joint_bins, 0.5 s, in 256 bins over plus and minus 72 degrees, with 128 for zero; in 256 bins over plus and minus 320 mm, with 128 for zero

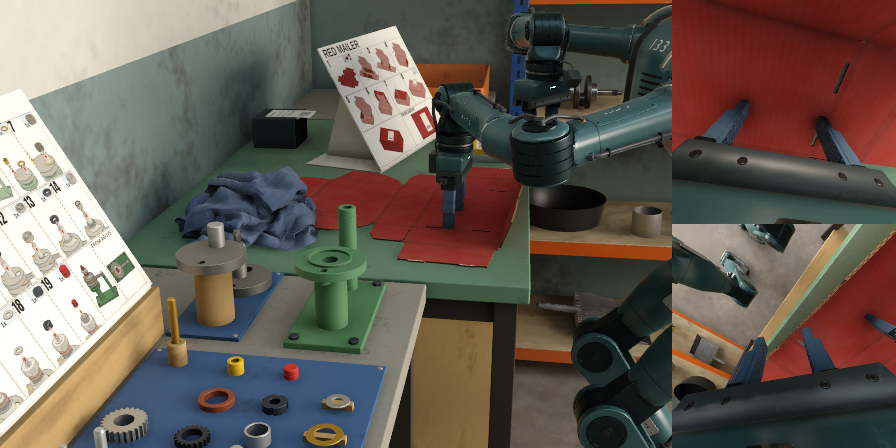R joints 93 18 -80 119 -82 98 -39, 310 -13 117, 0 0 -100, 64 77 0, 46. L joints 77 36 -80 101 80 -94 60, 455 135 15, 0 0 -100, 7 100 0, 87. Torso joints 286. Base. Camera 309 1572 523, 23 -91 -34, -97 -24 -3

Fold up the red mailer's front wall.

128 128 128 128 128 128 129 130 128 128 128 128 128 128 128 203 128 128 128 128
